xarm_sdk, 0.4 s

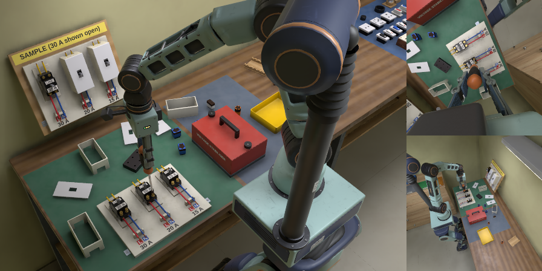R 326 283 1022, 0 0 -100, -97 24 0, 32. Base. Camera -399 664 1920, 55 -44 -71, -62 -79 1
arm.set_servo_cartesian([325.6, 283.4, 1021.8, -179.8, -0.2, -103.7])
arm.set_gripper_position(196)
base.move(0.0, 0.0, 0.0)

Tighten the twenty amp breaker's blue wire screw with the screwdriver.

arm.set_servo_cartesian([322.1, 284.0, 1026.4, -180.0, 0.2, -60.1])
arm.set_gripper_position(0)
